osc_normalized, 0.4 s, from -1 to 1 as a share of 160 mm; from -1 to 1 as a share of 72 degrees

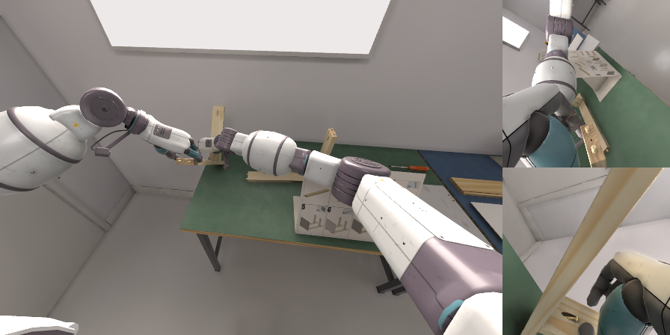R 816 214 948, 69 -5 -73, 13 99 6, 15, tips 24 33 133, 26 83 135, 9 54 93. L 560 233 1127, 40 -4 -92, 7 100 -1, 34, tips 22 -21 153, 23 -95 155, 8 -56 79. Base. Head 2 46. Camera 125 3 1538, 69 3 -72, 4 -100 0

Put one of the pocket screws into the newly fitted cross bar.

[0.008, 0.000, -0.005, -0.010, -0.023, -0.002, 0.88, 0.005, -0.001, -0.008, 0.009, -0.034, -0.006, 0.000, 0.000, 0.000, 0.025, -0.005, 0.028, -0.001, -0.009, -0.002, 0.68, 0.000, 0.000, 0.000, 0.000, 0.000, 0.000, 0.000, 0.000, 0.000, 0.000, 0.000, 0.000, 0.000, 0.000]
